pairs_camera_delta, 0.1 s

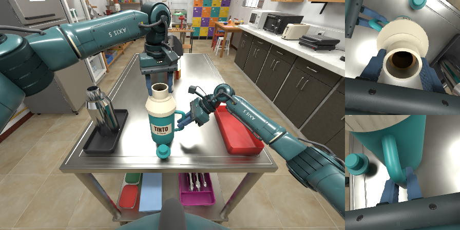R 34 35 587, -71 53 47, 2 -64 76, 14. L -43 -86 486, 0 76 65, -96 18 -22, 57. Base. Head 0 40. Camera 1383, 0 -76 -65

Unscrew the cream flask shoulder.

R: position x=+0 y=+0 z=+0 rotation rx=-0.1 ry=+0.0 rz=+0.1 grip=-7 | L: position x=+0 y=+0 z=+0 rotation rx=+0.0 ry=-21.8 rz=-19.4 grip=-9 | base forward=+0 left=+0 turn_left=+0.0 | head pan=-0.1 tilt=-0.2
